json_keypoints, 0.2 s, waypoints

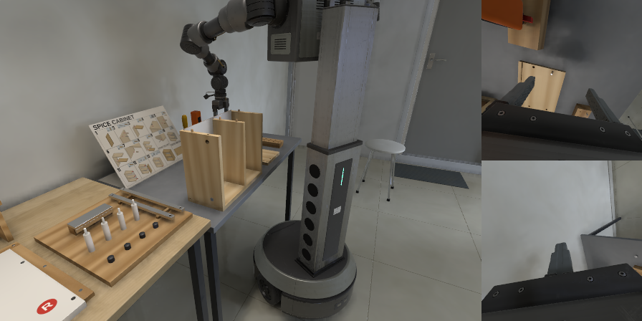R 621 -347 1229, 75 34 -57, -52 -24 -82, 0. L 511 214 899, 0 0 -100, 52 -85 0, 100. Base. Camera -790 856 1279, 79 -46 -40, -52 -86 -3
{"right": {"points": [531.9, -388.1, 1298.1, 626.6, -344.6, 1237.7, 616.2, -349.3, 1221.3]}, "left": {"points": [510.7, 213.8, 1018.5, 541.9, 163.1, 898.3, 479.5, 265.3, 898.7]}, "base": [0.0, 0.0, 0.000]}

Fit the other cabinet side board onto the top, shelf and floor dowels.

{"right": {"points": [531.3, -388.5, 1297.9, 626.2, -344.9, 1237.9, 615.7, -349.7, 1221.3]}, "left": {"points": [493.0, 238.8, 971.4, 524.7, 187.2, 851.7, 463.1, 290.0, 851.1]}, "base": [-0.2, 0.0, 0.000]}
